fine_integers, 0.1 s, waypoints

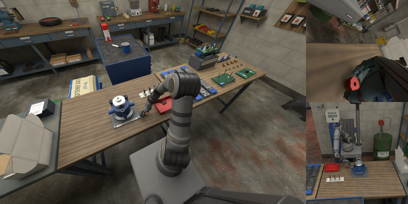R 398 -8 21, 20 10 -97, -35 94 2, 40, tips 13 13 104, 20 65 105, 6 66 106. Base. Camera 8 124 660, 56 -28 -78, -45 -89 0
39800,-849,2123,-5219,28782,938,3988,1251,1307,10434,1997,6507,10517,559,6604,10561,0,0,0

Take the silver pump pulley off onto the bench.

40296,20,6693,-5218,28776,931,4811,1250,873,10431,1996,6916,10514,558,7015,10559,-43,-78,-1
